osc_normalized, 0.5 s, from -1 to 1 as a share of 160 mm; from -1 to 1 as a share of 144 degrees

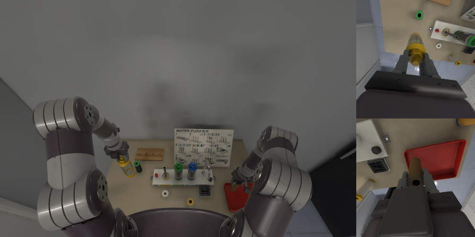R 348 -349 150, -1 0 -100, 1 -100 0, 39. L 391 294 350, -1 -1 -100, 1 -100 1, 37. Base. Camera 24 1 1011, 71 1 -70, 1 -100 0

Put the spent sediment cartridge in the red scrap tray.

[0.013, 0.000, -0.280, 0.000, 0.000, 0.000, 0.98, 0.002, -0.002, 0.000, 0.000, 0.000, 0.000, 0.43, 0.000, 0.000, 0.000]
